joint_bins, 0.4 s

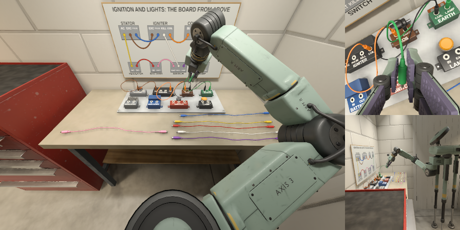R joints 68 105 -59 105 -91 88 70, 775 -96 201, 59 0 -80, -39 -88 -28, 11. Torso joints 486. Base. Head 0 43. Camera 239 0 441, 73 0 -68, 0 -100 0

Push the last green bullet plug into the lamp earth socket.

144 112 133 117 99 90 63 0 128 128 128 128 128 128
